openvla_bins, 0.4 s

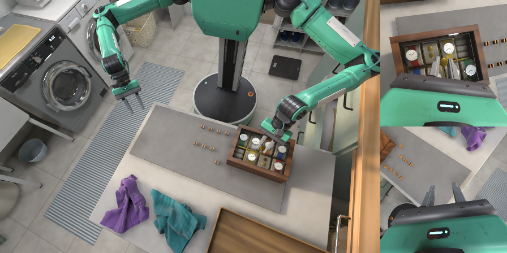R -244 -80 840, 33 84 42, -91 40 -8, 43. L 306 91 772, -26 75 61, -73 -57 38, 21. Camera 884, -12 -44 -89

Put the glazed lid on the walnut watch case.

128 128 128 128 128 128 99 129 131 135 128 128 128 27
